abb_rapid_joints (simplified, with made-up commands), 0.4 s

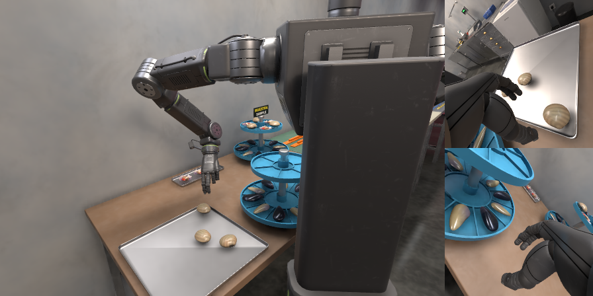R joints 71 55 -119 121 -148 25 -149, 352 -118 133, 0 0 -100, 43 90 0, 49, tips 13 9 104, 20 70 105, 5 70 105, -8 34 55, -18 33 50. L joints 80 71 -132 113 93 -71 -141, 223 353 117, -1 -1 -100, 100 3 -1, 58, tips 13 -4 105, 20 -75 106, 5 -74 105, -8 -34 55, -18 -33 50. Torso joints 908. Base. Camera -565 217 566, 93 9 -35, 8 -100 -5
T_ROB_R: MoveAbsJ [70.9,54.8,-119.4,121.0,-148.3,25.3,-148.8], v10, fine, tool0;
T_ROB_R: g_MoveTo 48.8;
T_ROB_R: Set_thumb [12.6,8.6,104.3];
T_ROB_R: Set_index [20.0,69.9,105.0];
T_ROB_R: Set_middle [5.4,70.1,105.2];
T_ROB_R: Set_ring [-8.4,33.9,55.1];
T_ROB_R: Set_little [-18.0,32.7,49.8];
T_ROB_L: MoveAbsJ [80.2,70.8,-132.3,112.5,93.4,-70.9,-141.3], v10, fine, tool0;
T_ROB_L: g_MoveTo 57.8;
T_ROB_L: Set_thumb [12.5,-4.0,104.6];
T_ROB_L: Set_index [19.5,-74.6,105.5];
T_ROB_L: Set_middle [4.9,-74.4,105.1];
T_ROB_L: Set_ring [-8.2,-33.9,55.4];
T_ROB_L: Set_little [-17.8,-32.6,49.8];
Set_torso [908.4];
Set_base [0.0,0.0,0.0];

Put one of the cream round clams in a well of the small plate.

T_ROB_R: MoveAbsJ [70.8,54.8,-119.4,120.9,-148.5,25.3,-148.8], v10, fine, tool0;
T_ROB_R: g_MoveTo 49.1;
T_ROB_R: Set_thumb [12.8,8.7,104.2];
T_ROB_R: Set_index [20.0,70.1,105.0];
T_ROB_R: Set_middle [5.4,70.3,105.2];
T_ROB_R: Set_little [-17.8,32.7,49.9];
T_ROB_L: MoveAbsJ [67.9,67.8,-126.7,100.9,94.2,-64.8,-146.5], v150, fine, tool0;
T_ROB_L: g_MoveTo 58.1;
T_ROB_L: Set_thumb [12.6,-3.9,104.6];
T_ROB_L: Set_index [19.5,-74.7,105.5];
T_ROB_L: Set_middle [4.9,-74.6,105.1];
T_ROB_L: Set_ring [-8.3,-33.9,54.6];
T_ROB_L: Set_little [-17.5,-32.7,49.9];
Set_torso [909.3];
